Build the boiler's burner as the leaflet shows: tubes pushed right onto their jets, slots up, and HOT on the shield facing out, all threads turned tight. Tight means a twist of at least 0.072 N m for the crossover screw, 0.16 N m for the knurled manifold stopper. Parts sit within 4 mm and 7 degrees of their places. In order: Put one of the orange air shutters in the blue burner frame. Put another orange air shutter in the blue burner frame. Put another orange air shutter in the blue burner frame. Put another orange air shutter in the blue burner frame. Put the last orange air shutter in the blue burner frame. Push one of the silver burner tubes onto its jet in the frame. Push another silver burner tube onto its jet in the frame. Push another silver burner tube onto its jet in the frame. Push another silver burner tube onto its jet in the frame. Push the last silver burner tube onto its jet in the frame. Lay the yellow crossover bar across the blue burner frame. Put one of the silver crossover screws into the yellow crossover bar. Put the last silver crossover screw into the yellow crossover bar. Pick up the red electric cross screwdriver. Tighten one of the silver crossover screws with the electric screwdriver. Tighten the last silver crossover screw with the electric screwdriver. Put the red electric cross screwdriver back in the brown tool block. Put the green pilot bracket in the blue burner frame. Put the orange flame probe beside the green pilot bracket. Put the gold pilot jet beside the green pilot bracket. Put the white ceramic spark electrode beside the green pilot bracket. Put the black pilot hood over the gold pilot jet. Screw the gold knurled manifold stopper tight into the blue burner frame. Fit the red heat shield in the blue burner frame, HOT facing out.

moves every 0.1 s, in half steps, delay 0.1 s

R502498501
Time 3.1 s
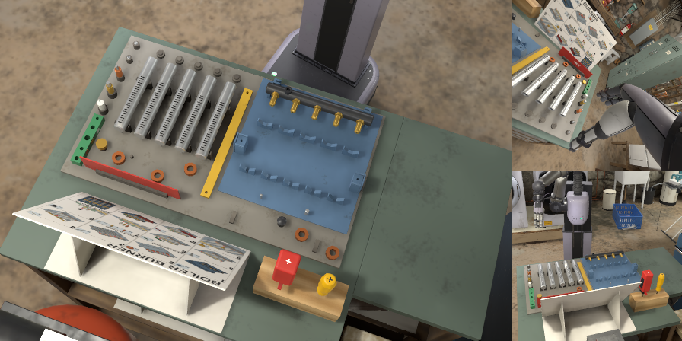C567 R462759469500600500447500415081t513490603i518589604m503590605r489590602e533707530

R502494499
R502480499e500482500
R502462499e500464500
R502442501e500448500
R502434501e500442500
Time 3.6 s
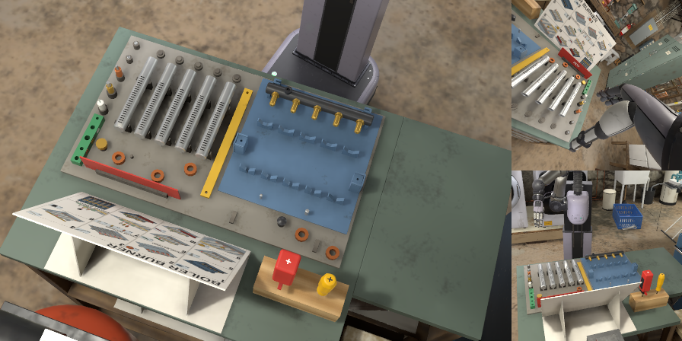C567 R462756468500600500447500415081t513490603i518589604m503590605r489590602e533703530

R502432501e500442500
R502438501e500442500
R502448499e500442500
R502464499e498452499
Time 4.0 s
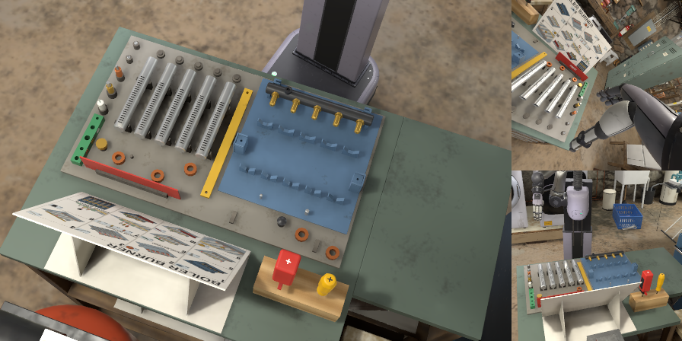C567 R462745469500600500447500415081t513490603i518589604m503590605r489590602e533693530

hold
hold
hold
hold
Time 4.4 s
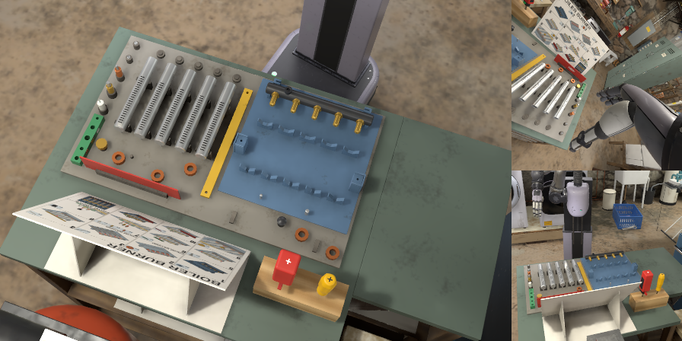C567 R462742468500600500447500415081t513490603i518589604m503590605r489590602e533690530

B501501501
B508505507
B520512516
R502500492 B533520527
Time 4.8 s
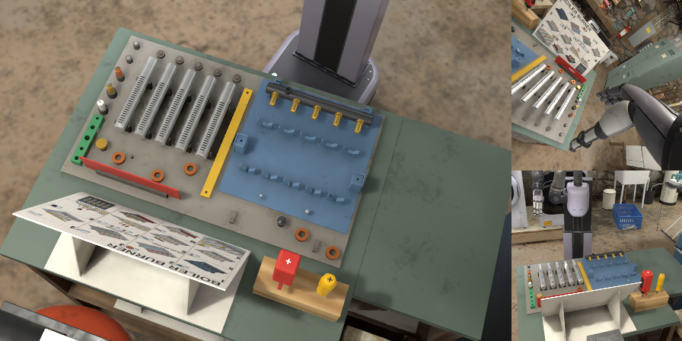C567 R463741464500600499448500414081t513490603i518589604m503590605r489590602e534690526

B543526536
B550531542
B552533545
B550532543
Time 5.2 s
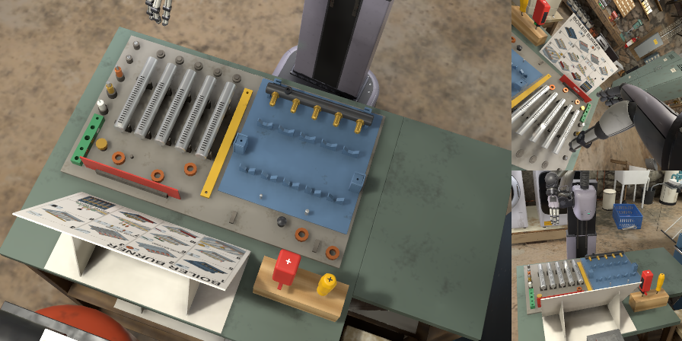C567 R474742427500600500458500409081t513490603i518589604m503590605r489590602e537690499

B545528539
B536522531
B524515521
hold
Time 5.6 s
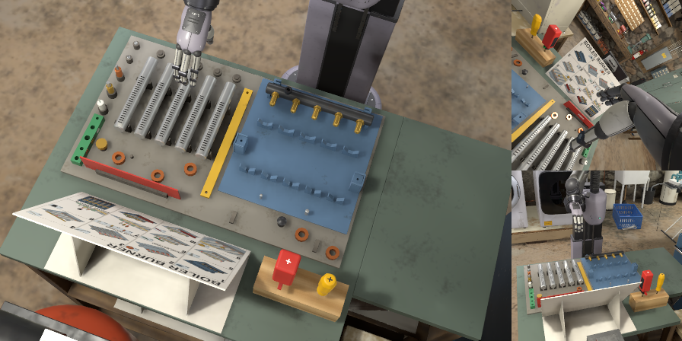C567 R485742400500600501467501406081t513490603i518589604m503590605r489590602e541690478

hold
hold
hold
hold
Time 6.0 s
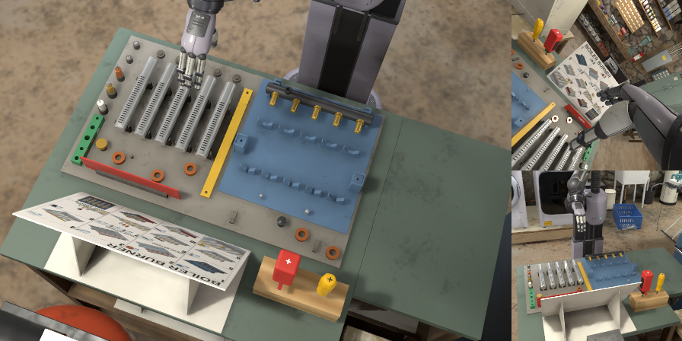C567 R485742402500600500467500406081t513490603i518589604m503590605r489590602e541690477

hold
hold
hold
hold
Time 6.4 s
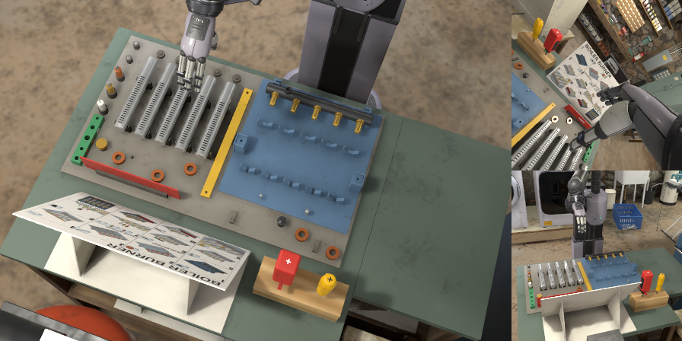C567 R486742401500600500467500406081t513490603i518589604m503590605r489590602e541690477

hold
hold
hold
Ri499500500m500494500r500499500
Ri497500500m500472495r500483501
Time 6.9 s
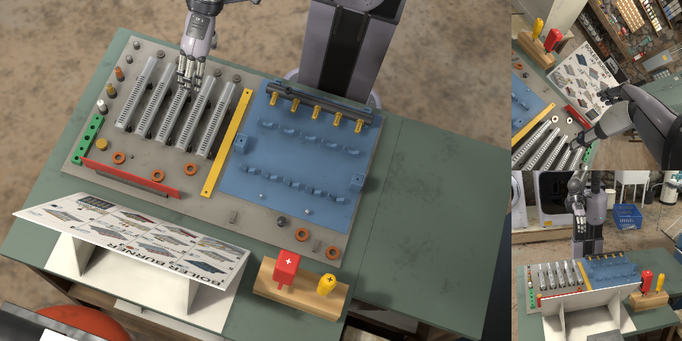C567 R486742401500600500467500406081t513490603i518589604m503589605r489590602e541690477

Ri496500500m501453477r501456489
Ri496500500m502457464r502447464
Rm502477467r502465456
Rm501493481r501487469
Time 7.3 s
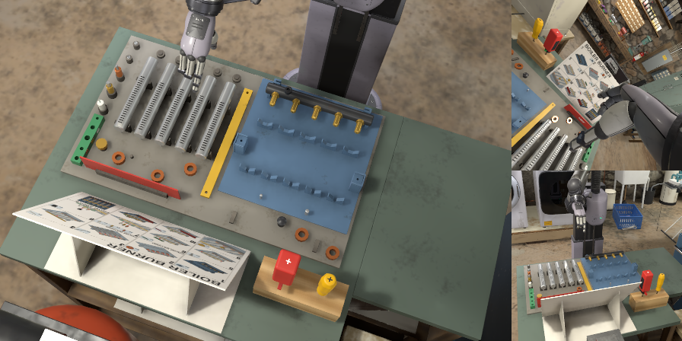C567 R486742401500600500467500406062t513490603i513589604m505540577r491538580e541690477

Rm500498493
Rm500499495r500500495
R502500499t500504501i500492501r500501496
R510506493499496502500t500512501i500484501
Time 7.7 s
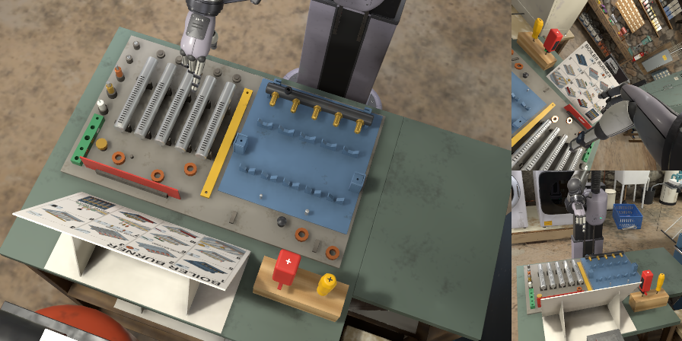C567 R486742401500600500467500406061t513490603i513588604m505536564r491533558e541690477

R521516485498492506500i500485501
R541536468497482510500t500512500i500487500
R560554451496472515500t500511500i500494500
R583576430494460521500t500506500i500495500
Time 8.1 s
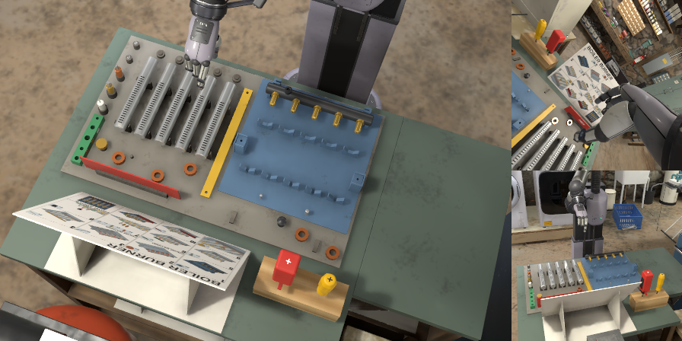C567 R489745398497600499472498404037t513503604i513570605m505536562r491534556e542690477

R597592418490452526500t500505500
R607602411490448528500t500503500
R612606408490446528500t500504500
R613606406490446528500t500504500i500494500r500500499
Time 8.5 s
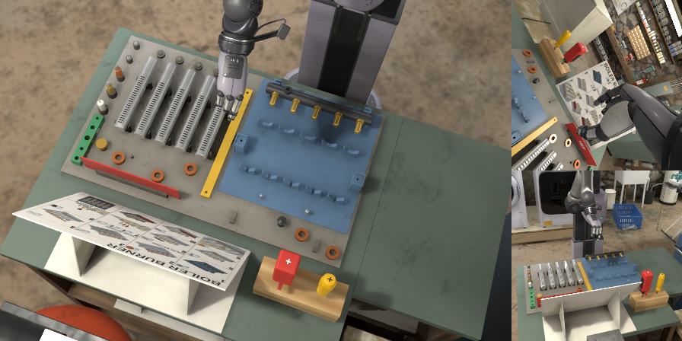C567 R503760385484598493498492400029t513510604i513567605m505536562r491534556e539692472

R613606406488444528500t500501500i499500500r501500500
R613606406487444530500i500501500
R612606408487444530500
R612606408487446530500
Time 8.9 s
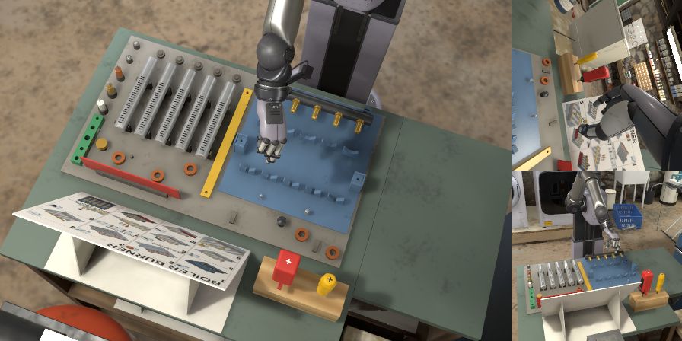C567 R520777369473594481530490405027t513512604i512566605m505536562r492534556e531698459

R612606408488446528500r499500500
R613608406490444528500
R610608407490444528500
R608608409490446528500
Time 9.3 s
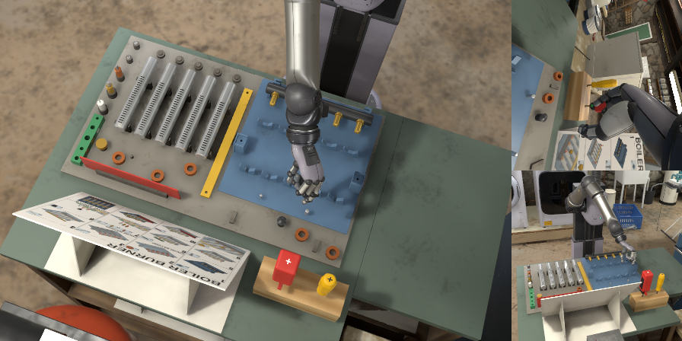C567 R537794354466588467558492419027t513512604i513566605m505536562r491534556e530714443

R602608415488450526500
R587602430489456522500
R568594445491464518500
R544574465494476513500
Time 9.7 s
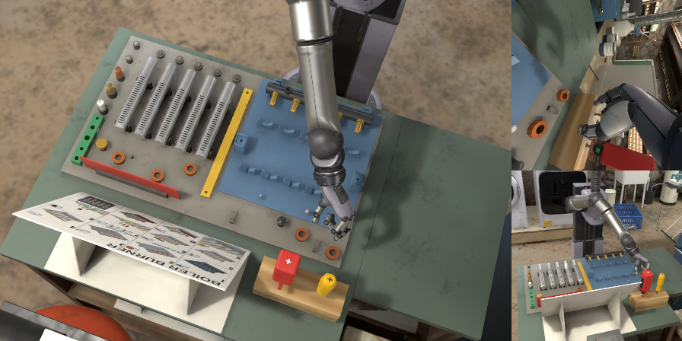C567 R553810340465581453578498438027t513512604i513566605m505536562r491534556e535734433

R524554482
R510530493
hold
hold
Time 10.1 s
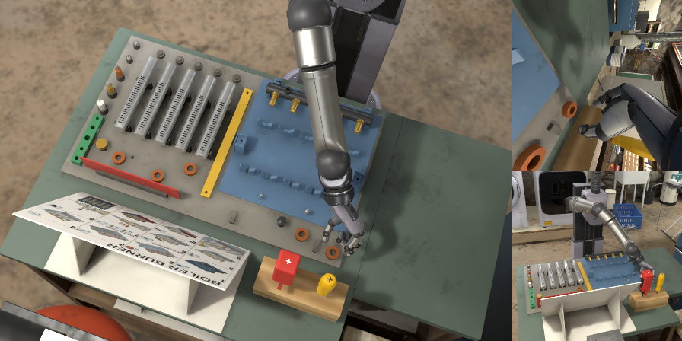C567 R557819336465579449583500444027t513512604i513566605m505536562r491534556e536743431

hold
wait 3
R501496502
hold
hold
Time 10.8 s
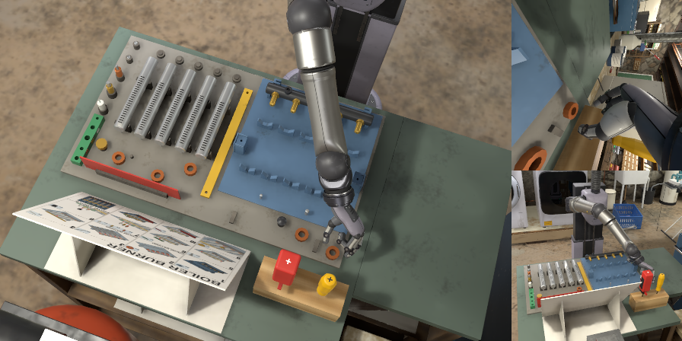C567 R557819336465579449583500444027t513512604i513566605m505536562r491534556e536743431

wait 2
R499506502
R498518501
R498534501
R498546501
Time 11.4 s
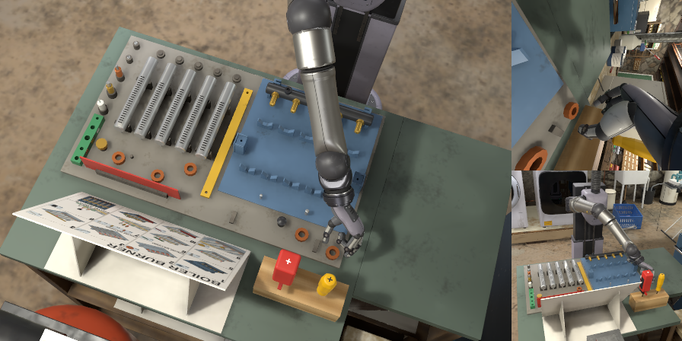C567 R557821336465579449583500444027t513512604i513566605m505536562r491534556e536745430

R498546501
R499540502
hold
hold
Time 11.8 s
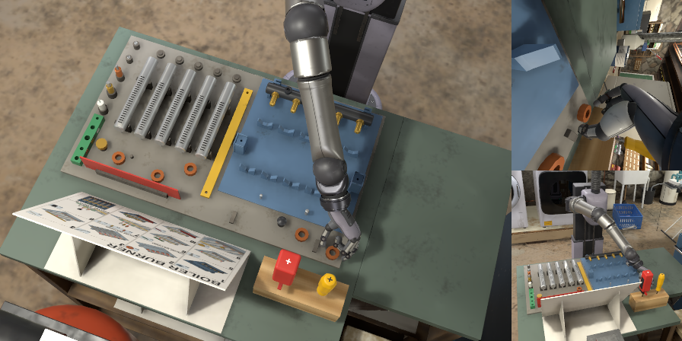C567 R556828336466579449583500444027t513512604i513566605m505536562r491534556e535750429

R501502502
hold
hold
Rt500505500i500495500
hold
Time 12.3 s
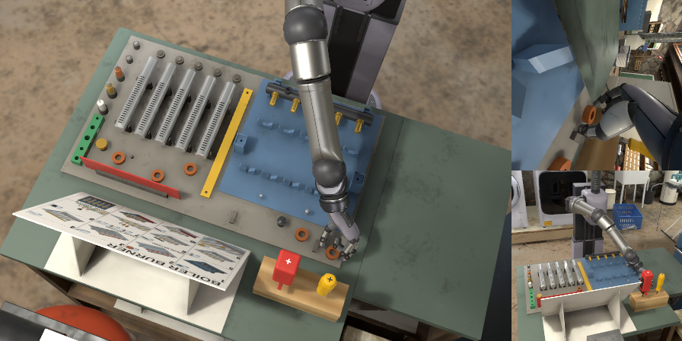C567 R556829336465579449583500444026t513512605i513565605m505536562r491534556e535751429

Rt500505500i500495500
Rt500504500i500495500
Rt500504500i500495500
Rt500504500i500495500
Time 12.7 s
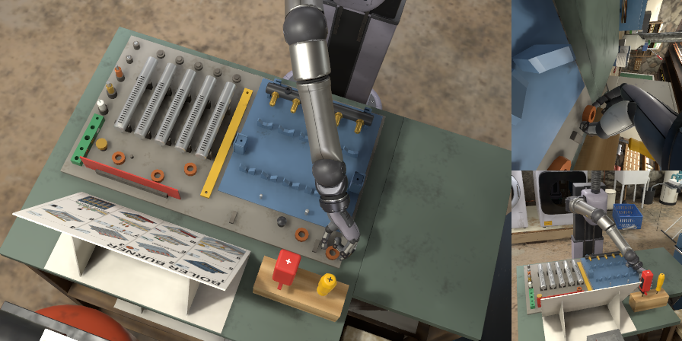C567 R556829336465579449583500444017t513518605i513559606m505536562r491534556e535751429

Rt500504500
Rt500503499i500496499
Rt500509498i501491498m500500498r500500498
Rt501514497i502486496m500500497
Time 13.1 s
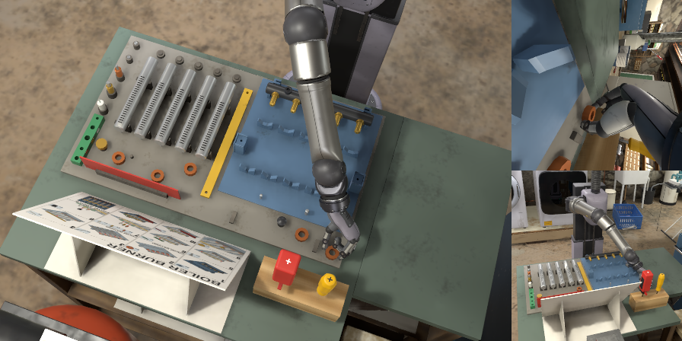C567 R556829336465579449583500444015t513519604i513558605m505536562r491534555e535751429

R502496501t501514497i502486496r500500497
R502490501t502515496i502485496m500500497
R502478501t501515496r500500498
R499462502m500500497r500500498
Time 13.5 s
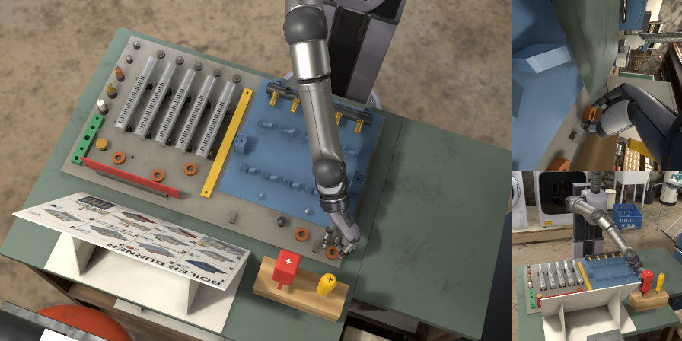C567 R556828336465579449583500444014t513520604i513557605m505536558r491534552e535750430

R501444504r500500498
R500426506502500499500
R505418518510498495500m500500498r500501498
R506420535520496487500e492420521
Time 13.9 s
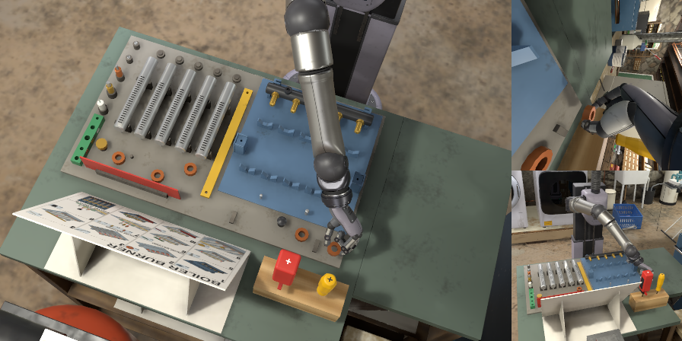C567 R556818337466580450583500444014t512520604i513557605m505536556r491534550e535741431

R511436562536492477500
R515454586551488469500t502514497m500501498r500501498
R520472604564484460500
R522486617571482456500
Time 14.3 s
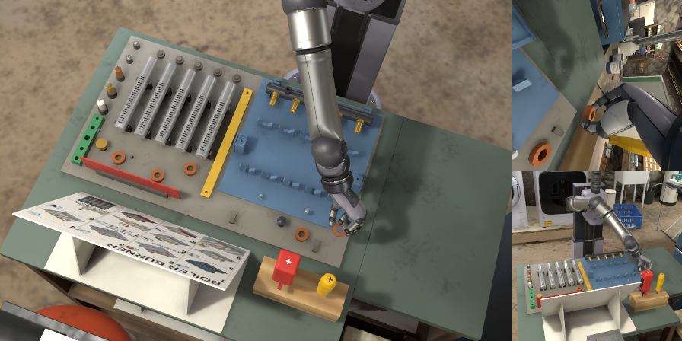C567 R559810349481593469586500449015t513520605i513556605m505537553r491536548e531730434

R522494623576480454500
R524498626579480452500
R524500626579480452500
R526502626579480452500
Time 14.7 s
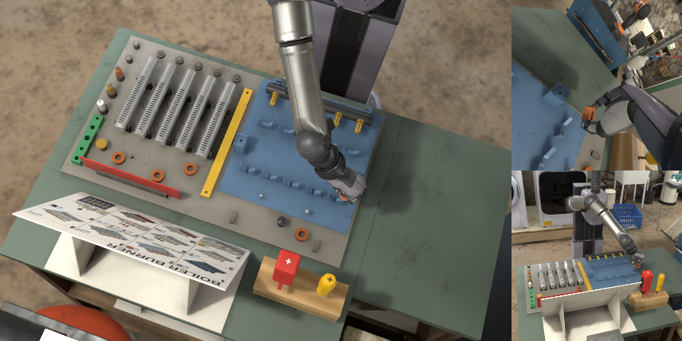C567 R564809369507599508590497458015t513520605i513556605m505537553r491536547e524730435

R526502626579480452500
R526506626579480452500e472552488
R523514619576480455500
R521526606568482459500
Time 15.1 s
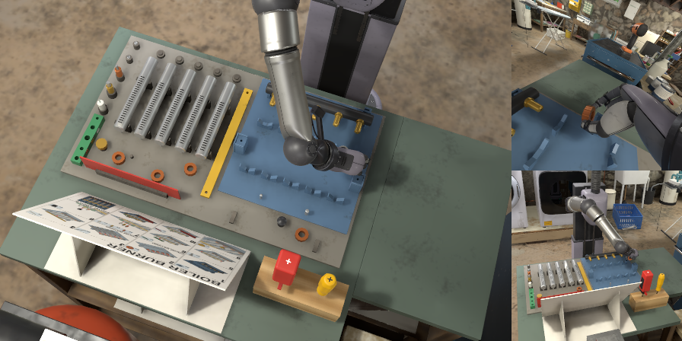C567 R568810390528583549593489465015t513520605i513556605m505537553r491536547e519736434

R519540585553486468500
R514552560538490476500
R510552538523494486500
R506548523t502515496i501486496m500501500r500501499
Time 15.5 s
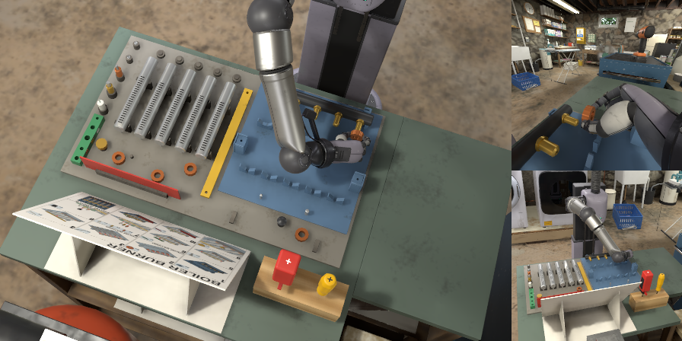C567 R571816402536563569593483467015t513520605i513556605m505537553r491536547e517748432

R503534511
hold
hold
R502502501500500500500
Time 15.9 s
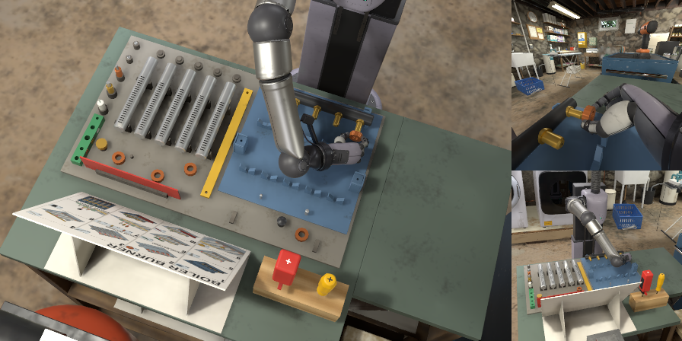C567 R571820403536561571593483467015t513520605i512556605m505538553r491537546e517752431

hold
hold
R501502502
R503506505
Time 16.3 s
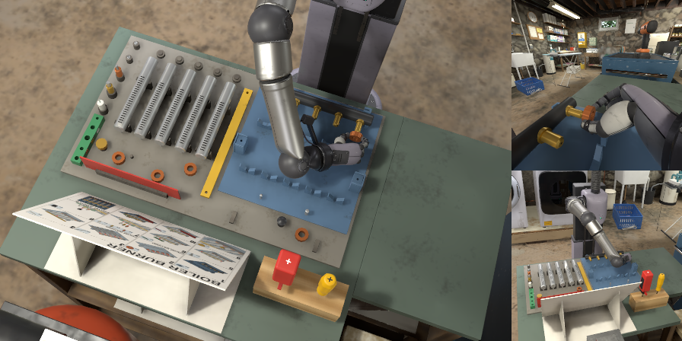C567 R571821403536561571593482467015t513520605i512556605m505538553r491537546e517752431

R505508512
R507506519
R512502531
R514500537
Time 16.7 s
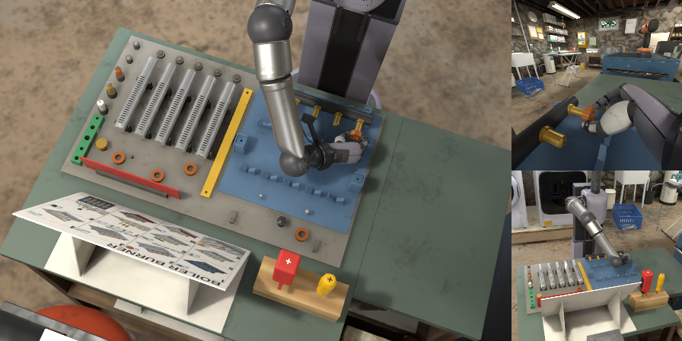C567 R572822405536561571593482467015t513520605i512556605m505538553r491537546e517752432

R513498539
R513498535
hold
R505498512
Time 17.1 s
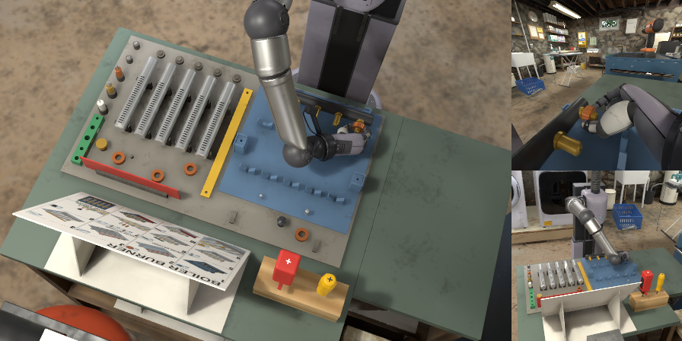C567 R574822411536561571593482467015t513520605i512556605m505538553r491537546e515748432

R503500505
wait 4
R502500501
hold
hold
hold
